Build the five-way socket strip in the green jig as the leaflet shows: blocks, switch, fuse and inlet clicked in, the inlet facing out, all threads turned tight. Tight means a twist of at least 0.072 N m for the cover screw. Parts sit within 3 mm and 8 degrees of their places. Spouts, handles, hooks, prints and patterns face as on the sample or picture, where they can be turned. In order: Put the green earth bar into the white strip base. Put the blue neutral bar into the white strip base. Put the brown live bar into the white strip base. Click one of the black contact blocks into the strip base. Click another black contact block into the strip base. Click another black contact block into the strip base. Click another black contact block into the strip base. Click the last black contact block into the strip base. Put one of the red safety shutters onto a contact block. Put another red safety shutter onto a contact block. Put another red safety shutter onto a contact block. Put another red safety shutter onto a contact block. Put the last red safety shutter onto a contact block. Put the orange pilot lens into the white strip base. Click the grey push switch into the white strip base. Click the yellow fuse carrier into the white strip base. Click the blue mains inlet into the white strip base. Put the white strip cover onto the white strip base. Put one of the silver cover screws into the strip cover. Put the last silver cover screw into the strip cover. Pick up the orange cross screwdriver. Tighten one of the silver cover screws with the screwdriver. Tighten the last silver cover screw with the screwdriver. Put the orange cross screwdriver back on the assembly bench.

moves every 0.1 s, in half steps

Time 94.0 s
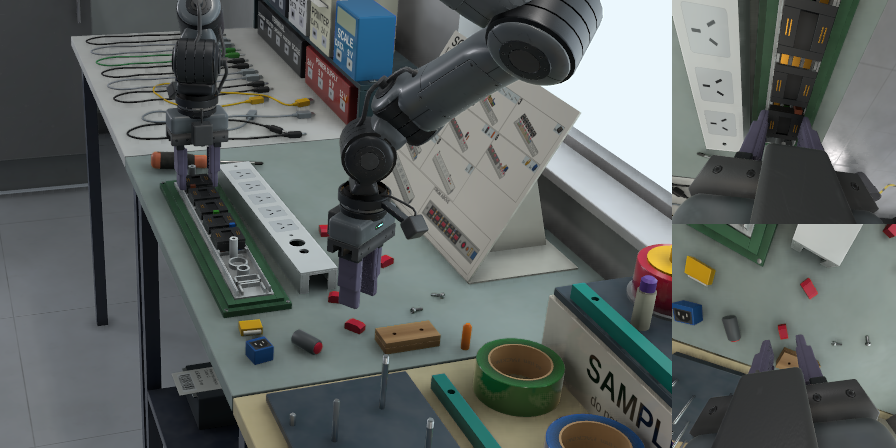C526 R517682566500600500555500584034e556570515 L451687663500600500406500466043e433565721

L500520500
L500524500e514514495
L500528500
hold
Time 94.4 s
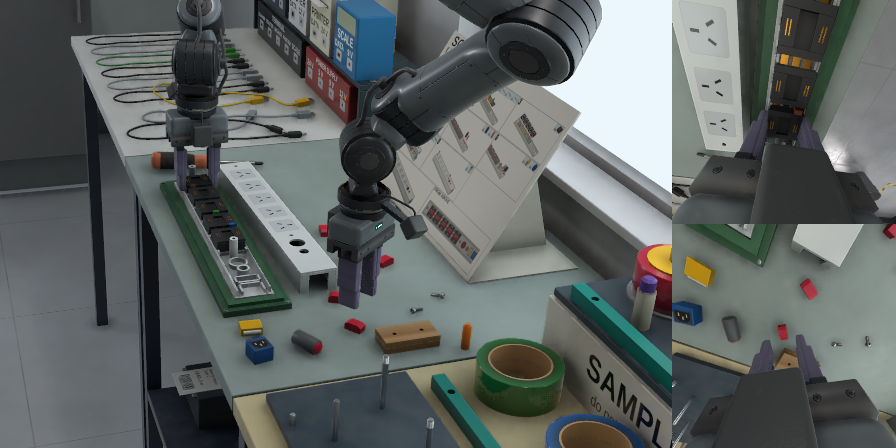C526 R517682566500600500555500584034e556570515 L451687663500600500406500466043e434566721

hold
L500514500
L500504500499500501512
L500502500
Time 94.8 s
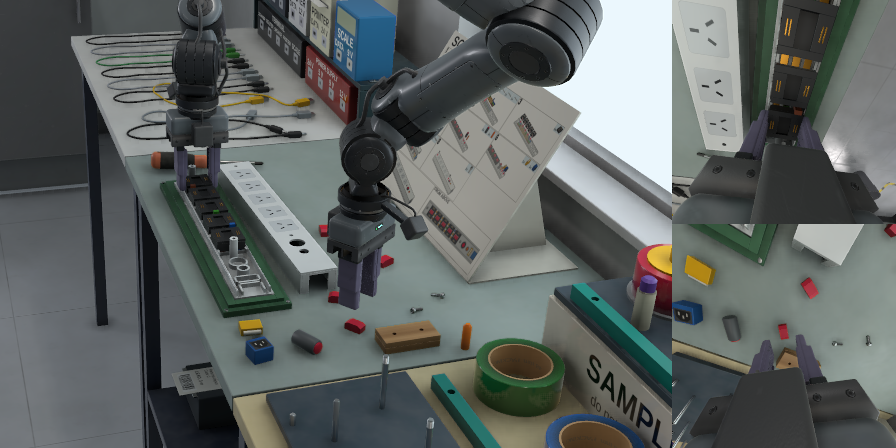C526 R517682566500600500555500584034e556571515 L451687663500600500406500466043e434566721

hold
hold
L500500500
hold
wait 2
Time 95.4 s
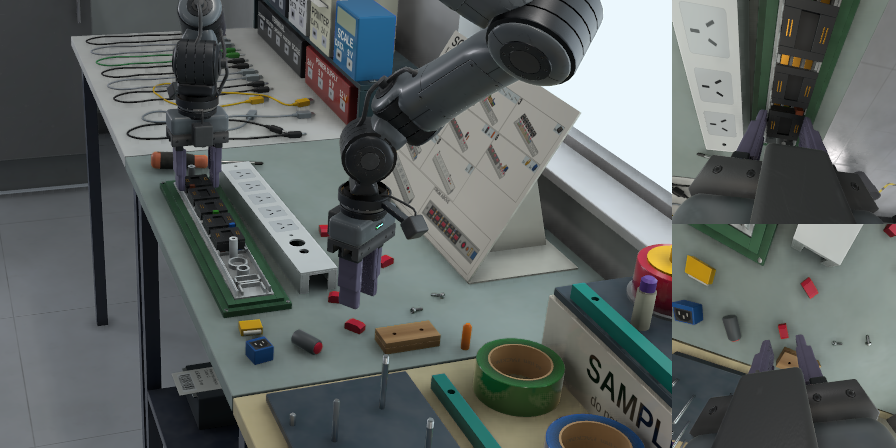C526 R517682566500600500555500584034e557570515 L451687663500600500406500466054e434566721

hold
hold
hold
hold
R500518500
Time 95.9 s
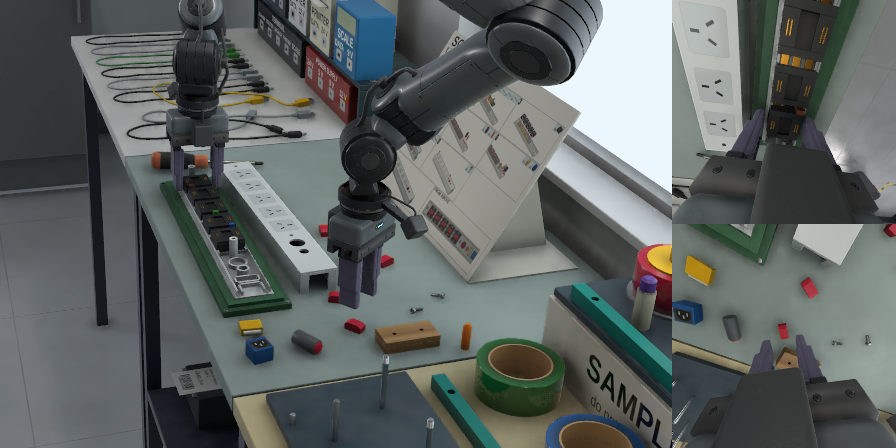C526 R517682566500600500555500584034e556570515 L451687663499600500406499466055e434566721

R499534501
R497542500e483526499
R497542500e476532492
R499532499500502500500e482524492
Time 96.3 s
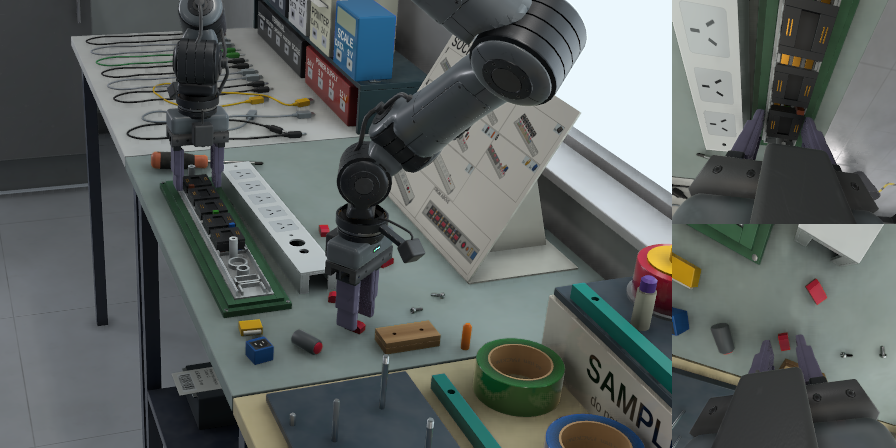C526 R516691566500600500555500583034e553576515 L451687663499600500406499466055e434565721

R500518500
R501508501500500500500
hold
hold
R500500500500500500466
